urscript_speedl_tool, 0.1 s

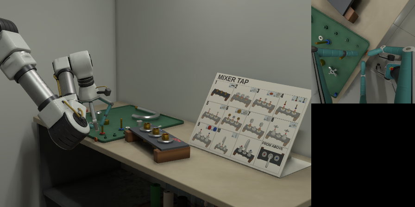R -220 538 1730, 17 97 14, -75 23 -62, 29, tips 0 -21 167, 18 10 167, -18 10 168. Base. Camera 571, 0 24 97, 100 -1 0

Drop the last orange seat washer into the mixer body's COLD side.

speedl(in_tool([0.003, 0.011, 0.053, 0.03, -0.01, -0.02]), a=5)
rq_move(213)
set_thumb([0.000, 0.000, 0.000])
set_index([0.000, 0.000, 0.000])
set_middle([0.000, 0.000, 0.000])
set_base([0.000, 0.000, 0.00])
